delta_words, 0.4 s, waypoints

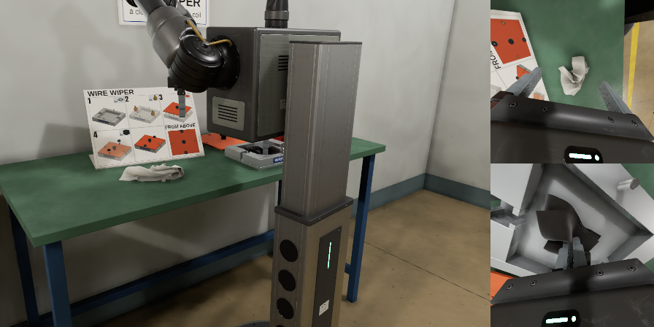R 93 453 1563, 0 100 0, -10 0 -100, 6. L -210 256 1362, 0 100 0, 15 0 -99, 110. Base. Camera 481, 1 31 95, 100 -2 0

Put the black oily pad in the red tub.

R up 32 close 6 L left 11 down 3 near 3 ccw 12 B500500500
